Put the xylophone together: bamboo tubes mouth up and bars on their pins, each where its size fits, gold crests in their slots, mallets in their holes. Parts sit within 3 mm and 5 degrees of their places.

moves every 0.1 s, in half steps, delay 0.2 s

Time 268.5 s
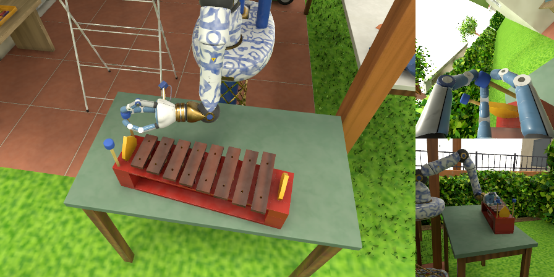C552 R437668403401496490496600500028t500478647i520511645m481510646e505596443

Ri504502501m496502501
Ri504503501m495503501
Ri504502501m496502501
Ri504502500m496502500
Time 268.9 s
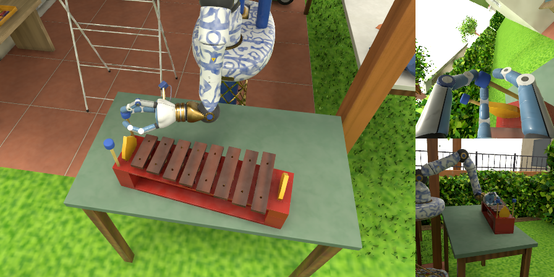C552 R437668403401496490496600500035t500478647i524513646m477512646e505596443

hold
Rt500494499i498500500m502500500
Rt500491499i498501501m501501501
Rt500490499
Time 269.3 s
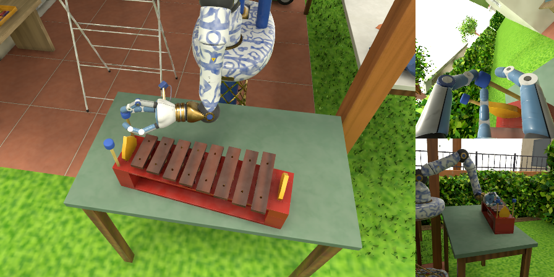C552 R437668403401496490496600500040t500477647i527514646m473514646e505596443

Rt500496500
R502498500
R510500502t500502501
R520500502t500501500
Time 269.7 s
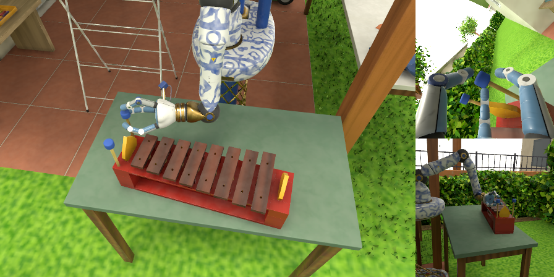C552 R437668403401496490496600500044t500469646i525515647m474515647e505596443

R538494506t500501500
R549486510
R545462518
R533436527e509442535
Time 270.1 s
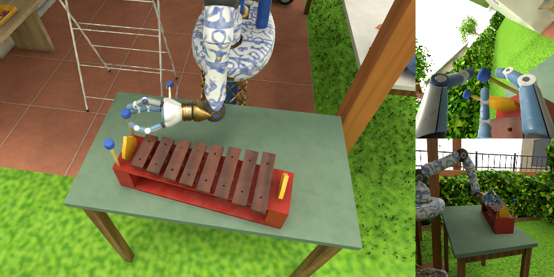C552 R445667405401496489496600500044t500470647i525515647m474515647e509594443

R525422530
R518422530
R517428526
R514438523
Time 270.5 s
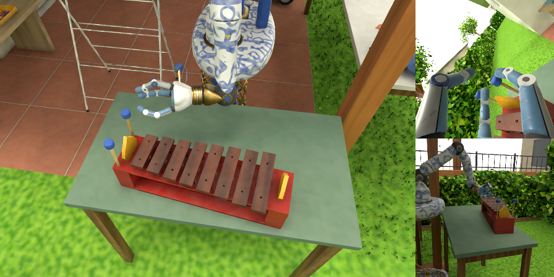C552 R451651411401496489496600500043t500470647i525515647m474515647e512580453

R509456516
R506474509
R503488505
hold
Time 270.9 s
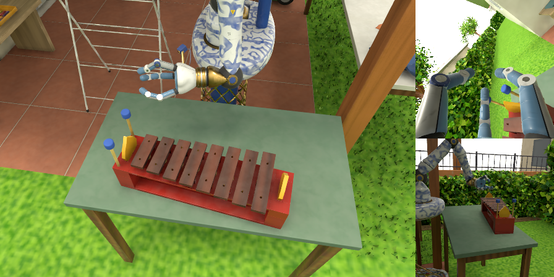C552 R454641415401496490496600500043t500470647i525515647m474515647e513572460

hold
hold
hold
R499492494500502500500
R497486485
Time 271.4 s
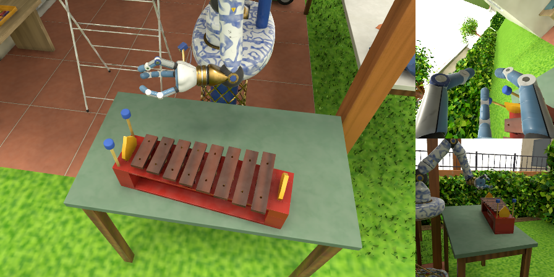C552 R454641415401496490496600500043t500470647i525515647m474515647e513572460

R493498464500506502500
R487518442500508502500
R485542425502512502500
R482558419502516502500
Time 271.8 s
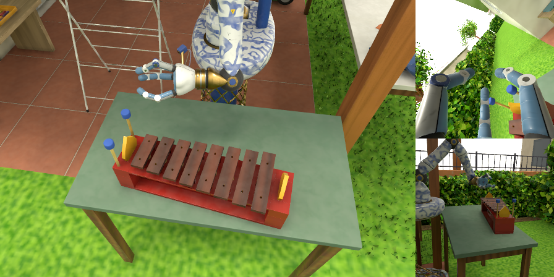C552 R452641407400495494495600500043t500470647i525515647m474515647e513577456

R482566417502516502500e488606430
R481566414502516502500e486616438
R481564416502516500500e489626445
R478564418502514498500
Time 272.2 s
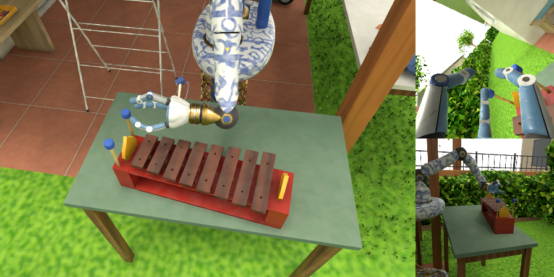C552 R448654389401493509493600502043t500470647i525515647m474515647e511600440

R471556431501510496500
R463544450501506496500
R465526472500502498500
R473510490500500500500
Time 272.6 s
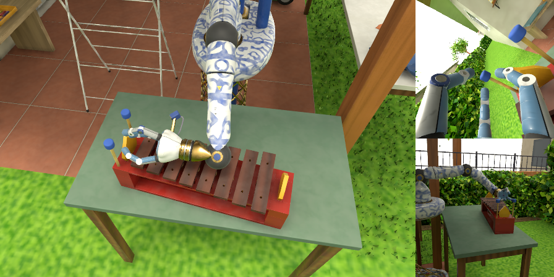C552 R442666375402496519496600503043t500470647i525515647m474515647e508629433

R486502497
hold
hold
hold
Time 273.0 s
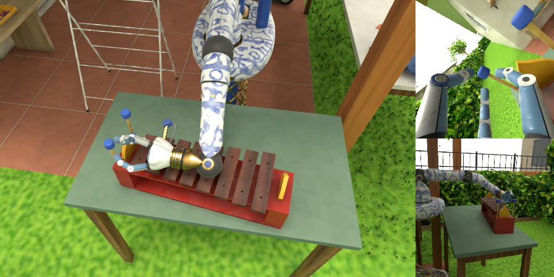C552 R439667373402496520496600503043t500470647i525515647m474515647e507633433

hold
R492500500t500501499i499499499m502499499
R484500501502500498500t500504499i494496498m506496498
R473500503t500502500i498498500m503498500
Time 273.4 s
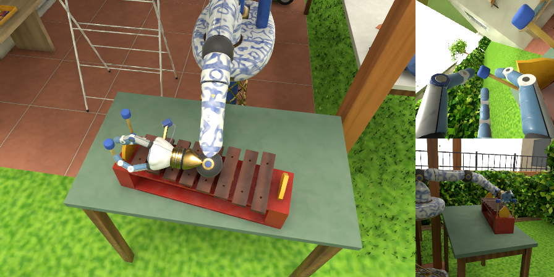C552 R438667373402496519496600503043t500470646i525515647m474515647e507633433

R466500505500498498500t500501500i499499500m502499500
R470500506t500504499i495497498m505497498
R481498504500500498500t500500501i499500500m501499500
Rt500503500i496498499m504497499
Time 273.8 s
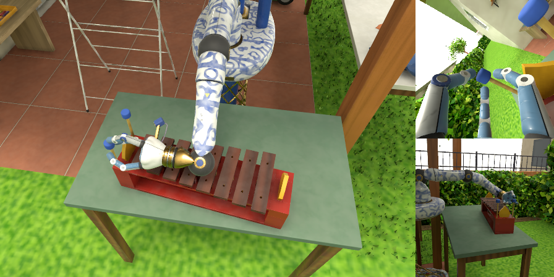C552 R432667374402496519497600504035t500473646i522513646m479512646e504632434

R498500502t500500501i502501502m497502502
Ri502501501m498502501
Rm497502501
Rt500503500i498499500m502499500
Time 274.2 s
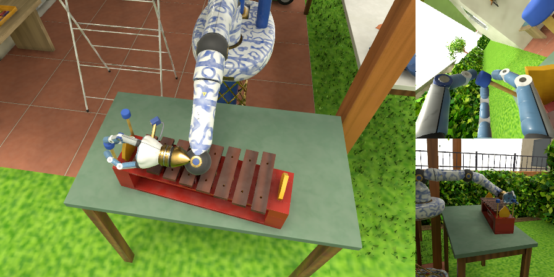C552 R431667374402497519498600505034t500475647i521512646m479513647e503631434

Rt500505500i496498500m504497500
Rt500505500
Rt500505500i496497500m504497500
Rt500500499i496497500m505497500
Ri500499500
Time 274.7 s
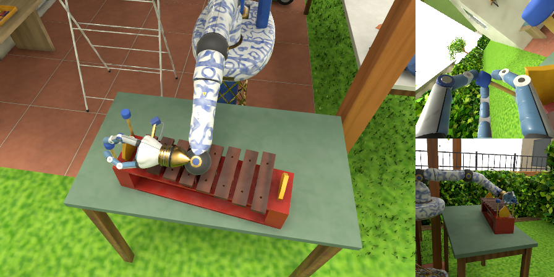C552 R431667374402497519498600505027t500479647i518511647m482510647e503631434

Rt500504499i497498499m502499499
Rt500508498i493496497m506497497
Rt500509498i491496496m506497496
Rt500506498i493496497
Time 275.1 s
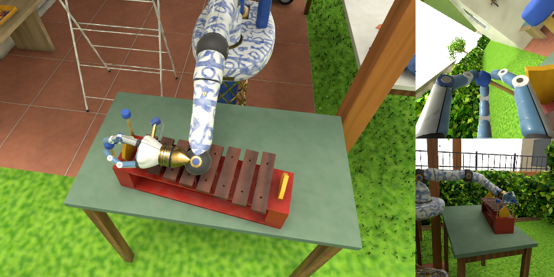C552 R431667374402497519498600505024t500479647i518510647m484509647e503631434

Rm505497497
hold
hold
R500498502498500500500
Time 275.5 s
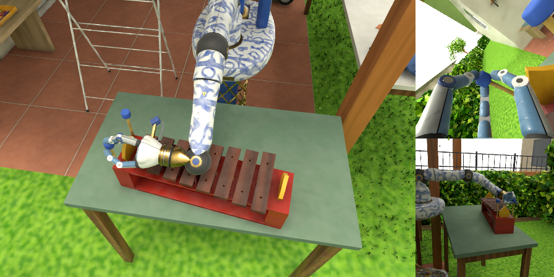C552 R431667374402497519498600505023t500480647i517510647m484509646e503631434

R499498504496500499500
R497496505494500499500
R497496505495500497500
R499498506496500497500
R499500504496500499500
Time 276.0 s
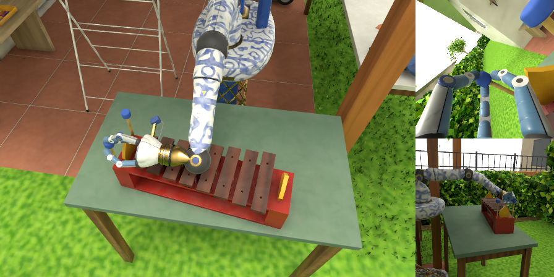C552 R430667375402498519498600501023t500480647i517511647m484510646e503628434

R500502502t500506498i493495496m506496497
R500504500i493494496
R500504500m506495497
hold
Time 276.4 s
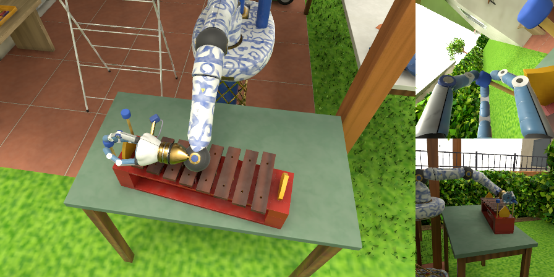C552 R430667376402499519499600499023t500480647i517510647m484509646e502628434

Rt500508497i492495496m507496497
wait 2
Rt500499500i502501500m498501500
Rt500499500
Rt500501500
Rt500502500i502501500m498501500
hold
Rt500502499m498501499
